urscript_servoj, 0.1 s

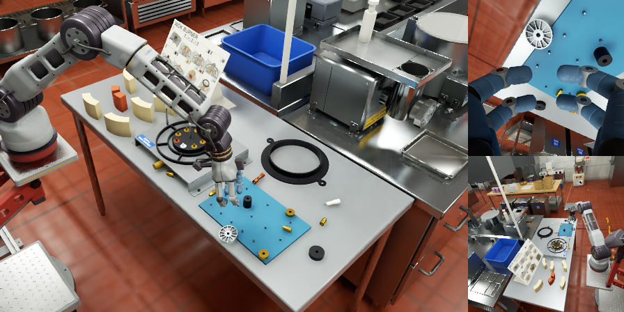R joints 62 46 79 -4 40 -98, 601 -649 146, 8 -25 -97, 78 62 -10, 24, tips 18 -21 130, 18 19 130, -18 19 130, -18 -19 130. Torso joints 432. Base. Camera 25 -1243 1012, 53 55 -65, 74 -68 3
servoj([1.0850, 0.8099, 1.3828, -0.0757, 0.6947, -1.7124])
rq_move(206)
set_thumb([0.018, -0.021, 0.130])
set_index([0.018, 0.019, 0.130])
set_middle([-0.018, 0.019, 0.130])
set_ring([-0.018, -0.019, 0.130])
set_torso([0.432])
set_base([0.000, 0.000, 0.0000])

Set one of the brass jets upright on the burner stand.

servoj([1.0586, 0.8992, 1.2732, -0.1012, 0.6833, -1.5651])
rq_move(208)
set_index([0.018, 0.019, 0.129])
set_middle([-0.018, 0.019, 0.129])
set_ring([-0.018, -0.019, 0.129])
